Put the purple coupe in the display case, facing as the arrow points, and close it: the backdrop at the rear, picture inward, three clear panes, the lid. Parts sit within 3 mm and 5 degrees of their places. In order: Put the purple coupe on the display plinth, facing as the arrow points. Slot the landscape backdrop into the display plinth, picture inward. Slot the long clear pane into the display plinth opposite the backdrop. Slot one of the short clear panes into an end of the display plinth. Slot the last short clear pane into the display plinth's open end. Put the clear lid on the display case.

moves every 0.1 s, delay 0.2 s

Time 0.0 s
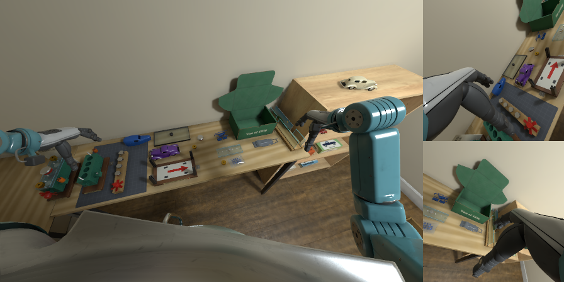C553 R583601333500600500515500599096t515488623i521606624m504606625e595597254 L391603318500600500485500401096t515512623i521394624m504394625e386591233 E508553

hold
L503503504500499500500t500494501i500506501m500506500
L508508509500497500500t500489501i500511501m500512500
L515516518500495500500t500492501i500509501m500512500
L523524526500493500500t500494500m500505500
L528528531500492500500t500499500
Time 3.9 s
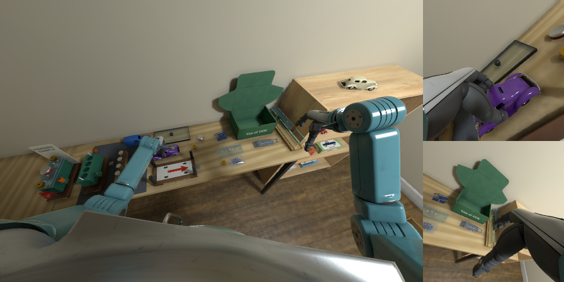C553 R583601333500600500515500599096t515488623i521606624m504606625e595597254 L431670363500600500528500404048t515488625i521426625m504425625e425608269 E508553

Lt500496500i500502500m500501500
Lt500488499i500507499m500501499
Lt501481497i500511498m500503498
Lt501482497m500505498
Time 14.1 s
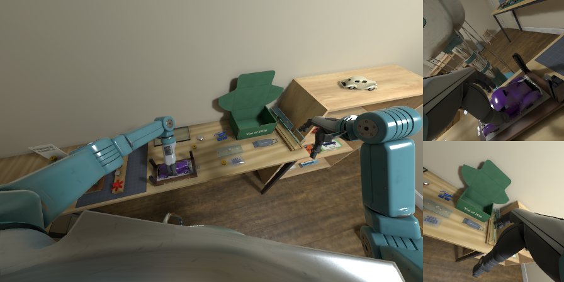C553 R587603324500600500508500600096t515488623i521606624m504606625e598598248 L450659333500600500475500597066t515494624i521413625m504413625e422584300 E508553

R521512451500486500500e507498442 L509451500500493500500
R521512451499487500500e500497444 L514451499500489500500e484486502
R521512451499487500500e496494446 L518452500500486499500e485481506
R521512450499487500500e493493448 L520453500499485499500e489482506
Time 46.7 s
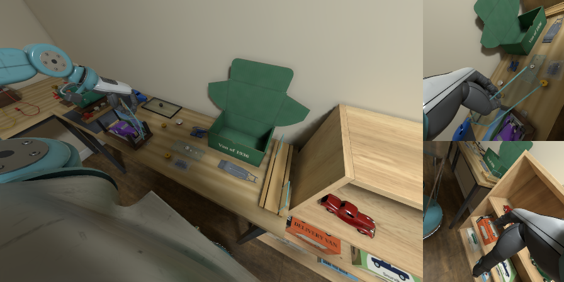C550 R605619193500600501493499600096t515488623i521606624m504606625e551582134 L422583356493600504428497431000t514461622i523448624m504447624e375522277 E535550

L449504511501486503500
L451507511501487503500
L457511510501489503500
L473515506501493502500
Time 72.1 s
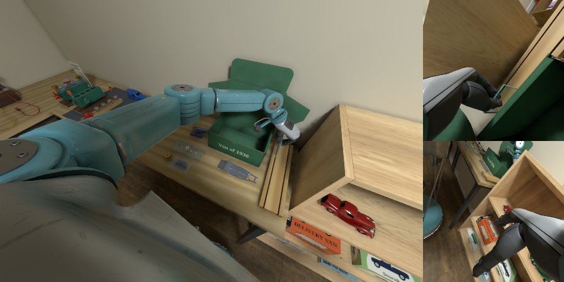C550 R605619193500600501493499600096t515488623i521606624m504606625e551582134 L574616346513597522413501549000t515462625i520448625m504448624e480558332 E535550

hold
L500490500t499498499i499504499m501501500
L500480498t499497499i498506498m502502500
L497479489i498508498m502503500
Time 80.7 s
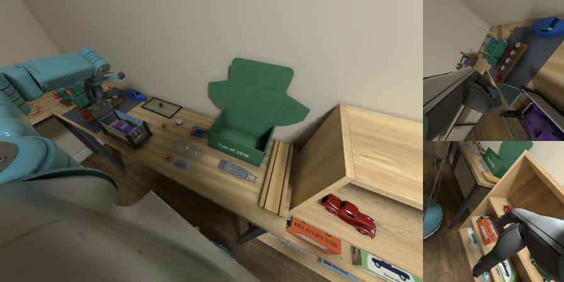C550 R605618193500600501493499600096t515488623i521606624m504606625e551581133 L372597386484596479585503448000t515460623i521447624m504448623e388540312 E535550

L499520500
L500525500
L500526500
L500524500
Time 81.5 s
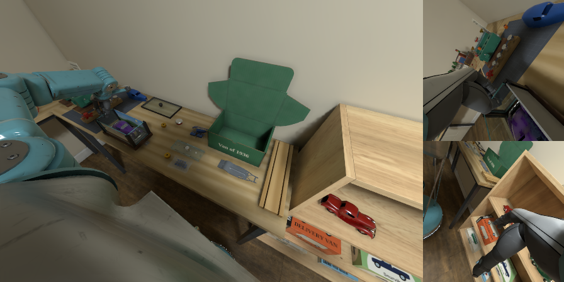C550 R605618193500600501493499600096t515488623i521606624m504606625e550581133 L371612386484597479585503448000t515460623i521447624m504448623e390541314 E535550

hold
Lt500490496i500501500m500500501
Lt500497499m500500501
Lt500501500i500499500m500500499
Lt500502500m500500499
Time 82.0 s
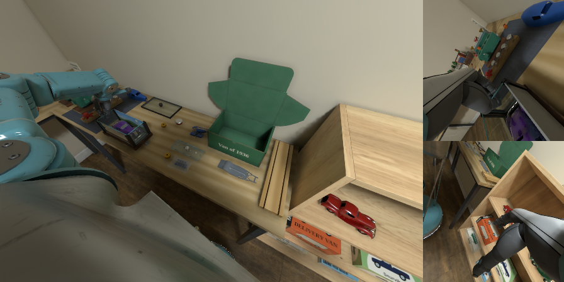C550 R605618193500600501493499600096t515488623i521606624m504606625e550581133 L371613386484597480585503448000t515460623i521446625m504447624e390541315 E535550

Lt500502500i500499499m500499499
Lt500502500i500498500m500498500
Lt500506500i500493500m500493500
Lt500513501i500487501m500487501
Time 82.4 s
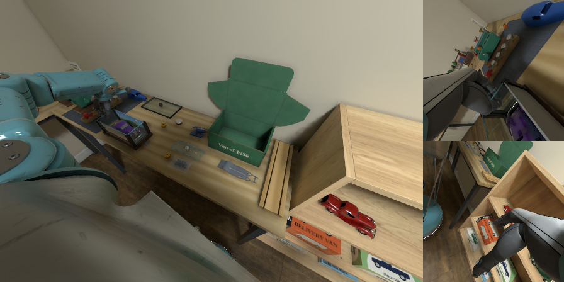C550 R605618193500600501493499600096t515488623i521606624m504606625e551581133 L371613386484597480585503448002t515462623i522445624m504446623e390541315 E535550

Li500487501m500487502
Lt500509501
Lm500495501
hold
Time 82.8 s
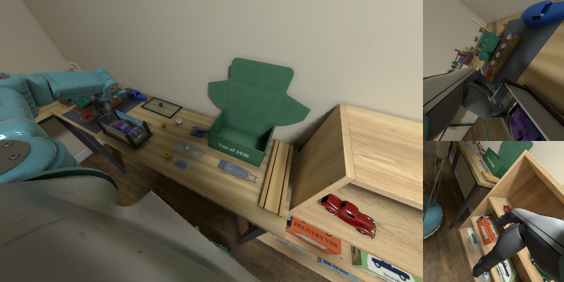C550 R605618193500600501493499600096t515488623i521606624m504606625e551581133 L371613386484597480585503448026t515474624i522432625m504433625e390541315 E535550

Lt500501500
hold
L500499500
L500495500
L500489500
L500481500
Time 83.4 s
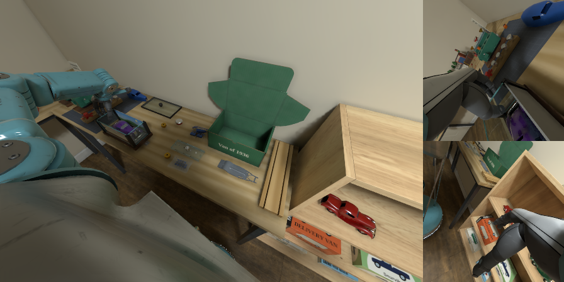C550 R605618193500600501493499600096t515488623i521606624m504606625e551581133 L371613386484597480585503448031t515476624i522430625m504430625e390541315 E535550

L501475500501500500500
L506476504506502498500
L514482510512505496500
L525489520513510496500
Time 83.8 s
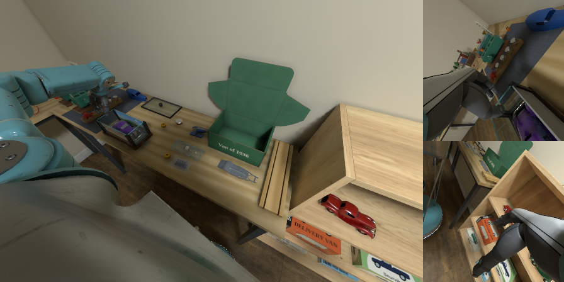C550 R605618193500600501493499600096t515488623i521606624m504606625e551581133 L372606386484597480585503448032t515476624i522430625m504430625e389540313 E535550

L534494528510514496500
L541498533507517497500
L542500535506517497500
L542500535504517498500
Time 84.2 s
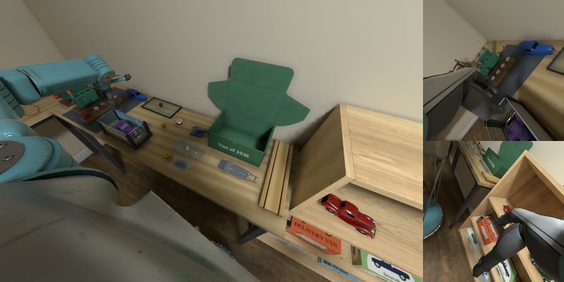C550 R605618193500600501493499600096t515488623i521606624m504606625e551581134 L382600395488599498578508437032t515476624i522430625m504430625e387539311 E535550

L541500535503518498500
L541500535502518498500
L541500535502517499500
L542501535501517499500e530502526
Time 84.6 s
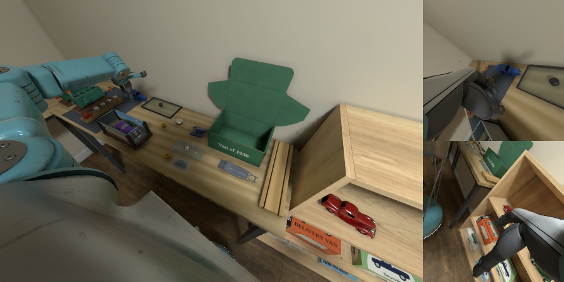C550 R605618193500600501493499600096t515488623i521606624m504606625e550581133 L400600410493599507559510420032t515476624i522430625m504430625e394541319 E535550

L540503534501517500500
L532512528501514500500
L522525519500509500500
L511532510500505500500
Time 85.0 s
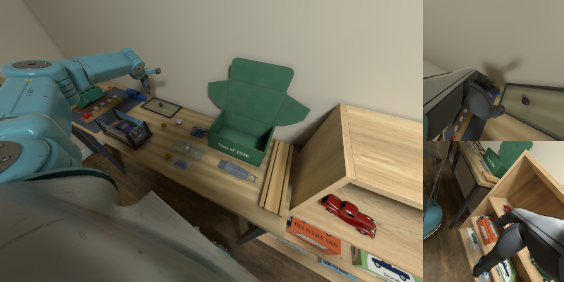C550 R605618193500600500493499600096t515488623i521606624m504606625e550581133 L418600425496599509537510408032t515476624i522430625m504430625e407542329 E535550

L504533503
L500528500
L499521499
L500512500
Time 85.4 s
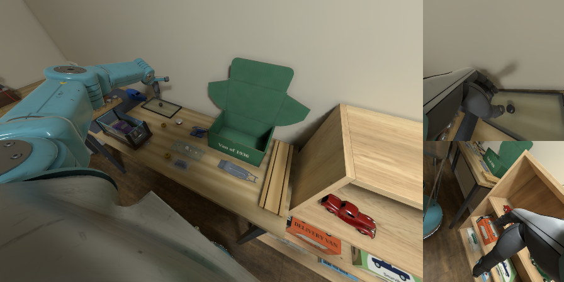C550 R605618193500600501493499600096t515488623i521606624m504606625e550581133 L424612430497599509528510405032t515476624i522430625m504430625e416548334 E535550

L500506500
hold
hold
hold
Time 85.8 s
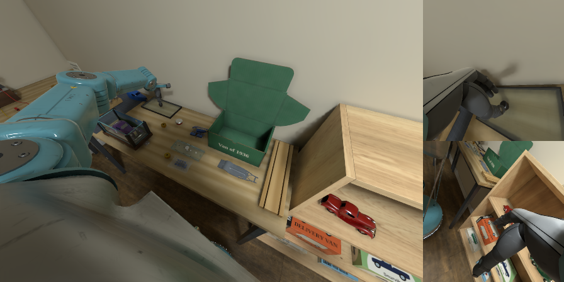C550 R605618193500600501493499600096t515488623i521606624m504606625e551581133 L424619430497599510528510405032t515476624i522430625m504430625e418551334 E535550

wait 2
L499507500t500495500i500505500m500505500
L499513500
L499516500i500505500m500505500
L500514500t500496500i500505500m500505500
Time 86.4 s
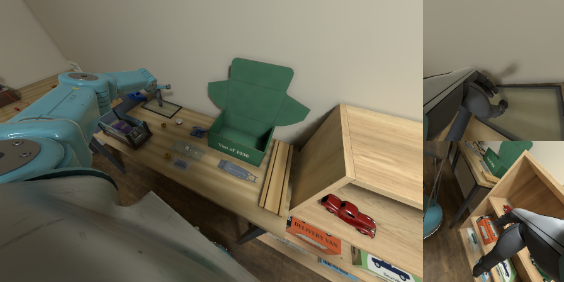C550 R605618193500600501493499600096t515488623i521606624m504606625e550581133 L424621430497599510528510405028t515474624i522432625m504432625e419551334 E535550

L500510500t500497500i500505500m500505500
L500506500t500501500i500505500m500505500
Li500506500m500505500
Lt500498499i499502499m500501499
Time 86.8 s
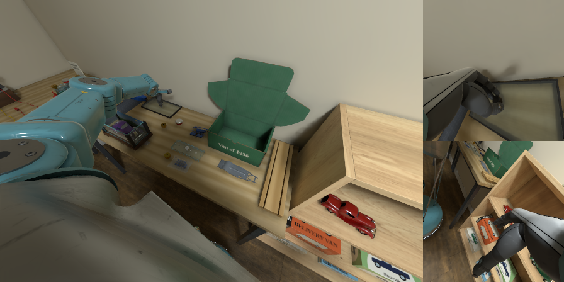C550 R605618193500600501493499600096t515488623i521606624m504606625e550581133 L424626430497599510528510405018t515470624i522438626m504438625e421555335 E535550

Lt501490498i499504498m500501499
Lt501483495i499506497m500501498
Lt502483495i499508497m500503498
L500500500t501485496i500509497m500505498
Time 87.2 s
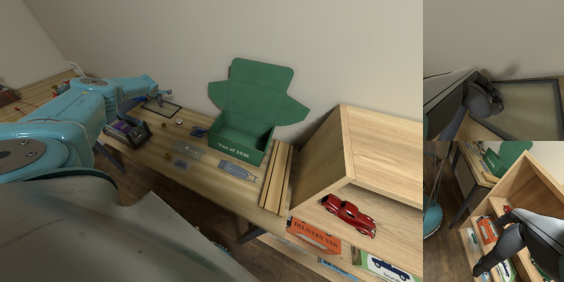C550 R605618193500600501493499600096t515488623i521606624m504606625e550581133 L424626430497599510528510405016t515470624i521440625m504439625e422555335 E535550

hold
Li500510497
L500498500
L500490500
L500481500
L499477500
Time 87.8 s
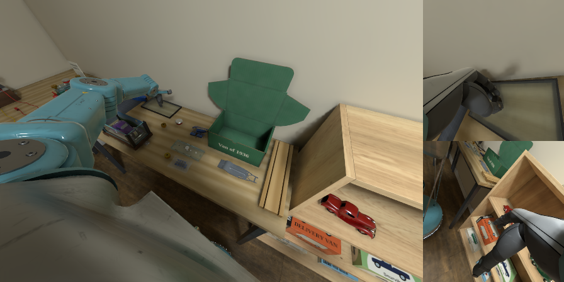C550 R605618193500600501493499600096t515488623i521606624m504606625e550581133 L424626430497599510528510405014t515468624i522440625m504439625e421555335 E535550

L500478500
L500484500e494489499
L500490500
hold
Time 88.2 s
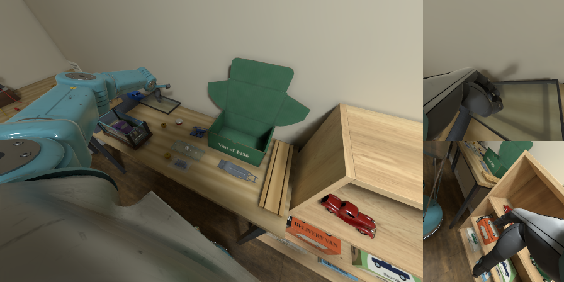C550 R605618193500600501493499600096t515488623i521606624m504606625e551581133 L424618430497599510528510405014t515469624i522440625m504439625e417551334 E535550

hold
hold
L500489500
L500478499
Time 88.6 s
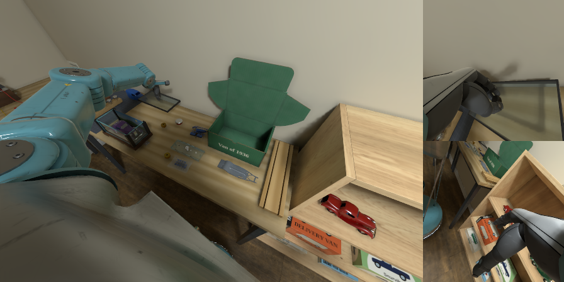C550 R605618193500600501493499600096t515488623i521606624m504606625e550581133 L424615430497599510528510405014t515469624i522440625m504439625e417548334 E535550

L497464493
L493457486
L485463473500499499500
L479477461
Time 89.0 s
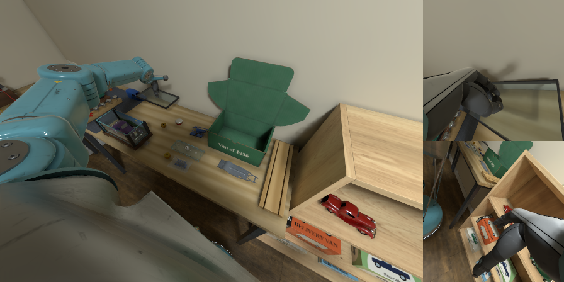C550 R605618193500600500493500600096t515488623i521606624m504606625e550581133 L424606429497599510528510405014t515469624i522440625m504439625e412545332 E535550

L476489454
L476497452
L475500452
L475500451499499500500
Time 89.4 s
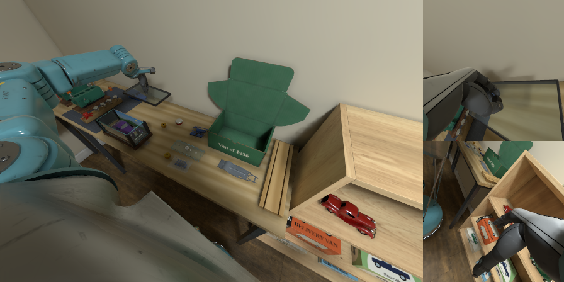C550 R605618193500600501493499600096t515488623i521606624m504606625e551581133 L416595414497599510529511405014t515469624i522440625m504439625e395540319 E535550

L475501451e473497454
L475501451e477499453
L475503453e481499452
L477505456499499499500
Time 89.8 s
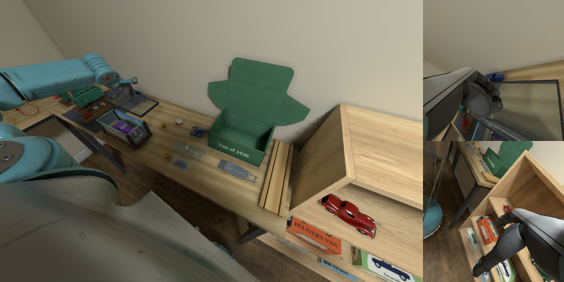C550 R605618193500600501493499600096t515488623i521606624m504606625e550581133 L405595394497599510530511405014t515469624i522441625m504439625e381538300 E535550

L484509469
L492512484499500500500
L497511494
L499505498
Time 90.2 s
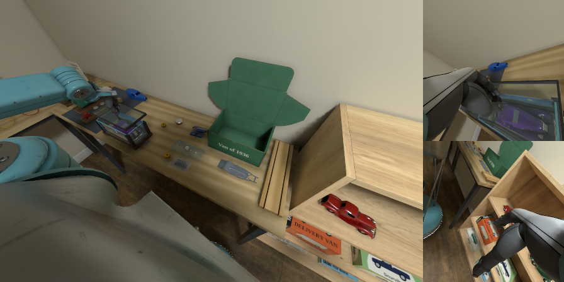C550 R605618193500600501493499600096t515488623i521606624m504606625e550581134 L395597376498599510531510405014t515469624i522441625m504439625e374537282 E535550

hold
L500500499
hold
L500500500
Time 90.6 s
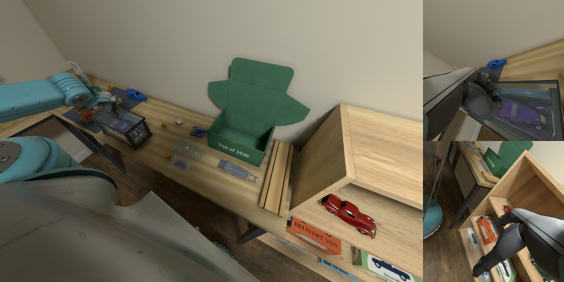C550 R605618193500600501493499600096t515488623i521606624m504606625e550581133 L394600374497600509531510405014t515469624i522441625m504439625e374537281 E535550

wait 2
L500506500
L500511500500499499500
L500511500
L500508500
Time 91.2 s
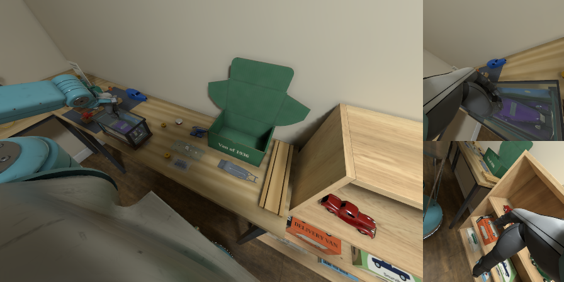C550 R605618193500600501493499600096t515488623i521606624m504606625e550581133 L394602374497600509531509405014t515469624i522441625m504439625e374537281 E535550

L500504500
hold
hold
Lt501493498i499505498m500502499
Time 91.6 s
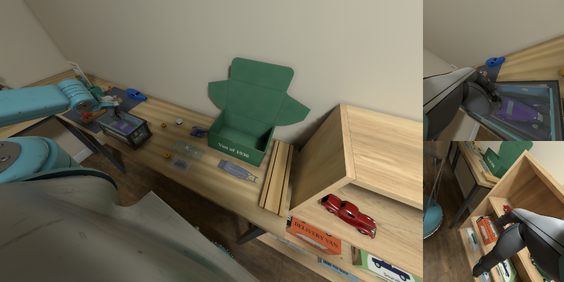C550 R605618193500600501493499600096t515488623i521606624m504606625e550581133 L394605374498600509532509406015t515469624i522440625m504439625e374538282 E535550

Lt501500500i500501500m500501500
Lt500501500i500499500m500499500
Lt500502500i500498500m500498500
L500501500t500502500i500498500m500497500
Lt500502500i500497500m500497500
Lt500508500i500490500m500492500
Lt500513500i500485500m500487500
Lt500511500
Li499493500
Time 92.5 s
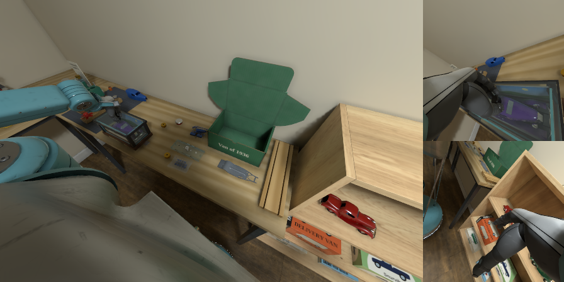C550 R605618193500600501493499600096t515488623i521606624m504606625e550581133 L394605374498600509532509406023t515473624i522435625m504434625e374538282 E535550

hold
hold
hold
hold
L500494500
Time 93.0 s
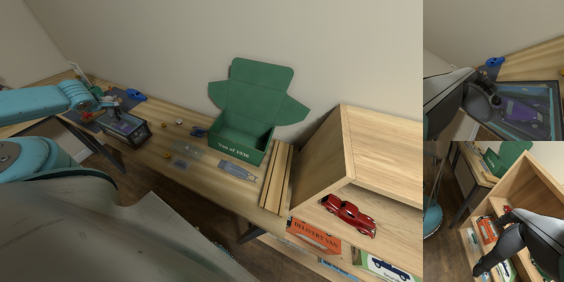C550 R605618193500600501493499600096t515488623i521606624m504606625e550581133 L394605374498600509532509406046t515484624i521423626m504423625e374538282 E535550

L500484500
L507480499498500500500
L522483497494500499500e502500509
L535486495493500499500e503502514
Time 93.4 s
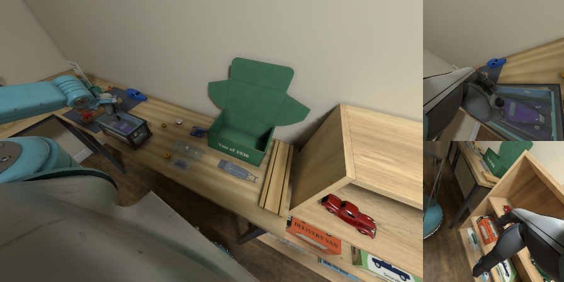C550 R605618193500600501493499600096t515488623i521606624m504606625e550581133 L395600374498600509532509406046t515484624i521423626m504423625e374537282 E535550

L540486494495500499500
L542485493
L543485493498500500500
L542486493
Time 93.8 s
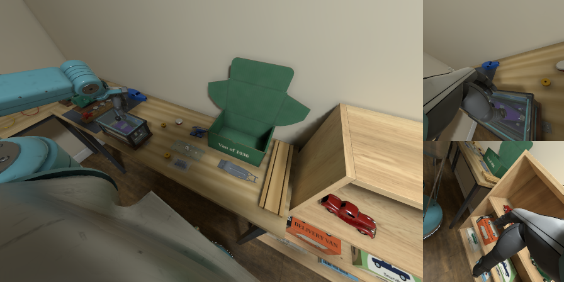C550 R605618193500600500493499600096t515488623i521606624m504606625e550581133 L409594371499600501532501405046t515484624i521423626m504423625e375537286 E535550

L541486494
L535488494
L525491496
L514495498
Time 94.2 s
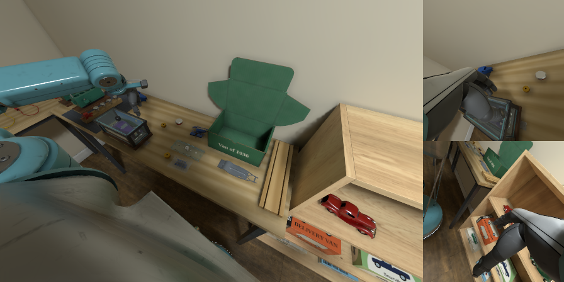C550 R605618193500600500493499600096t515488623i521606624m504606625e550581133 L427588368499600500532500405046t515484624i521423626m504423625e379537296 E535550

hold
L501500500
hold
hold
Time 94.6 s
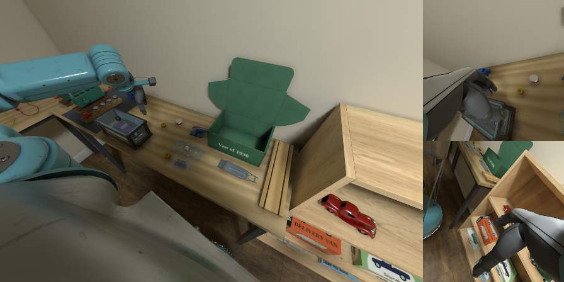C550 R605618193500600501493499600096t515488623i521606624m504606625e550581133 L432586367499600500532500405046t515484624i521423626m504423625e381537300 E535550

hold
hold
hold
hold
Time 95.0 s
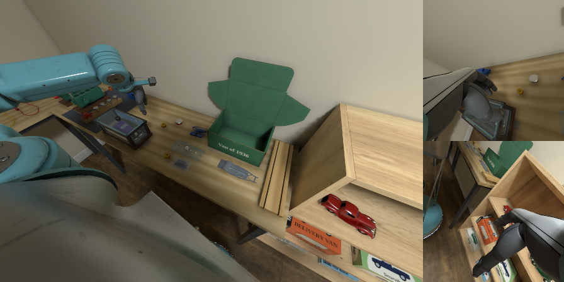C550 R605618193500600501493499600096t515488623i521606624m504606625e550581133 L432586367499600500532500405046t515484624i521423626m504423625e381537300 E535550

hold
hold
hold
hold
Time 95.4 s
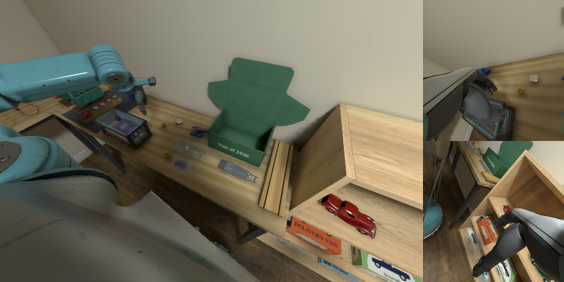C550 R605618193500600501493499600096t515488623i521606624m504606625e550581133 L432586367499600500532500405046t515484624i521423626m504423625e381537300 E535550

done
